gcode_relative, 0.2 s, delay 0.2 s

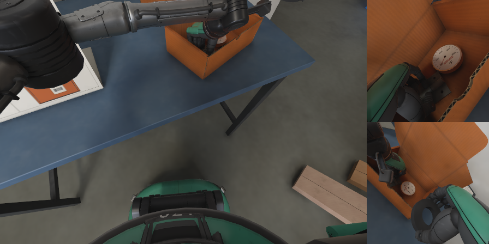R 614 -316 170, 1 0 -100, 63 78 0, 68, tips 15 11 125, 21 95 127, 4 93 125, -13 92 122, -27 91 109. L 596 -116 3, 0 0 -100, -96 -29 0, 0, tips 19 -38 106, 19 -61 108, 6 -45 63, -10 -43 56, -22 -42 51. Base. Head -5 50. Camera 183 -7 356, 42 -6 -91, -8 -100 2

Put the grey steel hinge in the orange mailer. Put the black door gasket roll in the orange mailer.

T1 G91 G1 X0.0 Y0.0 Z0.0 A0.0 B0.0 C0.0 S53.2
T2 G91 G1 X0.0 Y0.0 Z0.0 A0.0 B0.0 C0.0 S6.9
T2 M100 (thumb) 0.5 4.3 0.0
T2 M100 (index) 0.1 -3.9 0.0
T2 M100 (middle) 0.0 0.0 1.0
